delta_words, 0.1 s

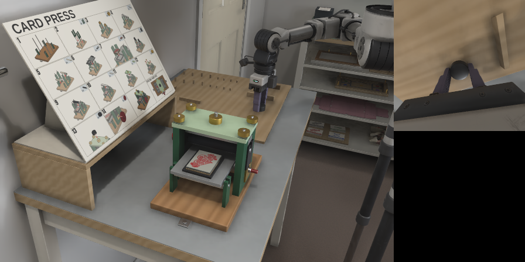R 233 527 1148, 1 100 0, 54 0 84, 40. Base. Camera 550, 2 48 88, 100 -4 0

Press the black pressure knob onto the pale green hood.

R left 4 up 26 near 8 tipaway 0 close 12 B500500500
